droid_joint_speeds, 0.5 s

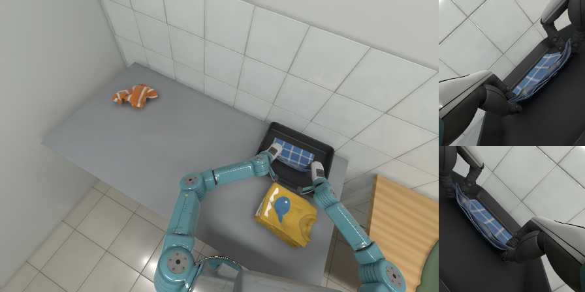R joints 85 26 -80 82 20 -49 64, 733 -87 815, 40 8 -91, 89 19 41, 2, tips 15 33 126, 21 49 125, 4 51 126. L joints 74 23 -62 82 17 -52 49, 733 90 816, 40 -9 -91, -89 19 -41, 1, tips 15 -34 126, 22 -49 125, 4 -50 126. Torso joints 167. Base. Camera 185 195 1692, 45 16 -88, 45 -89 7

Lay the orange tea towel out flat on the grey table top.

[0.06, 0.00, -0.01, 0.02, 0.21, -0.10, -0.10, 0.62, -0.002, -0.041, 0.002, 0.000, 0.044, 0.000, 0.002, 0.037, 0.001, 0.04, 0.00, -0.01, 0.02, 0.15, -0.13, -0.06, 0.62, 0.000, 0.043, 0.002, -0.001, -0.044, 0.000, 0.000, -0.041, -0.001, 0.000, 0.000, 0.000, 0.000]
